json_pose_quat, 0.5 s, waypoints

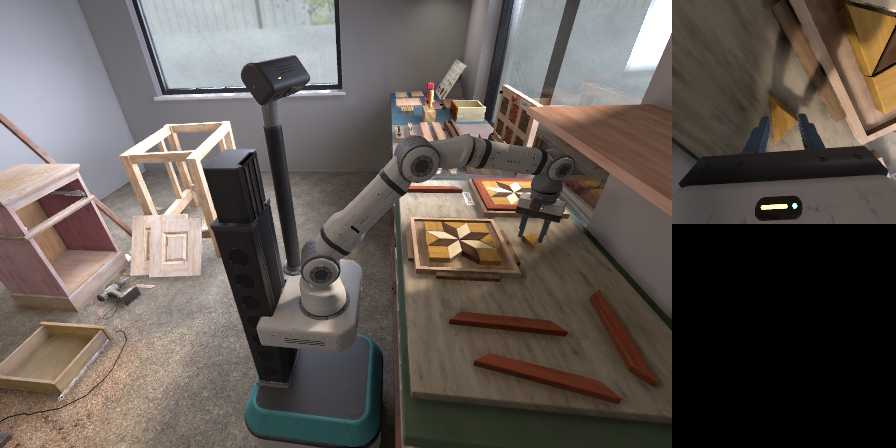R 679 135 50, 0 -1 -100, -88 48 0, 41. Base. Camera 247 -730 630, -15 83 -54, 99 14 -5
{"arm": {"position": [0.679, 0.135, 0.050], "rotation": [0.003, 0.512, -0.859, 0.004], "gripper": 0.041}, "base": [0.000, 0.000, 0.000]}

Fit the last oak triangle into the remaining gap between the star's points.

{"arm": {"position": [0.679, 0.135, 0.067], "gripper": 0.001}}
